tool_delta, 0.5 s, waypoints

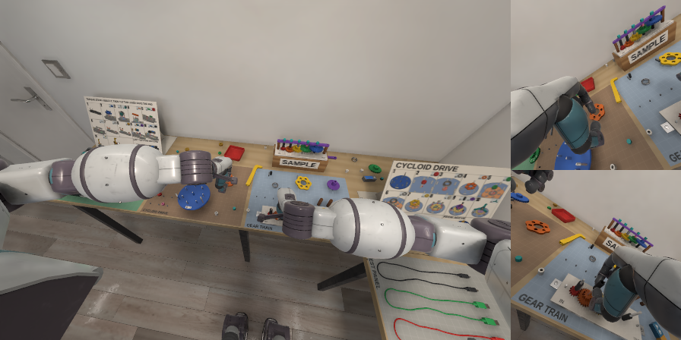R 105 644 328, -2 100 8, 14 -7 99, 0, tips 24 44 133, 27 72 135, 9 56 79. L -118 559 404, 0 100 0, -14 0 -99, 9, tips 24 -37 133, 26 -79 135, 9 -54 93. Base. Head 9 50. Camera 710, 0 76 65, 100 0 0

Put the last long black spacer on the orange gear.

R499498532t501505498i501494497m500500500 L500500500500500500501t500500500i500500500m500500500 B500500500
